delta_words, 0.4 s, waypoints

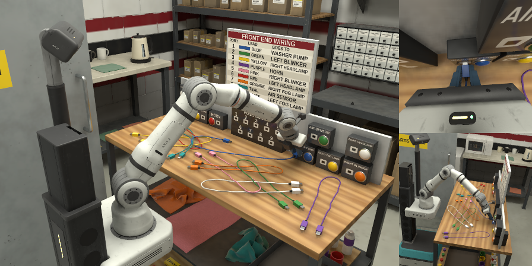R 411 701 1360, 39 83 39, 71 0 -71, 17. Base. Camera 748, 0 41 91, 100 0 0

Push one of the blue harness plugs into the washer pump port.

R right 8 down 1 away 10 tipaway 0 close 16 B500500500
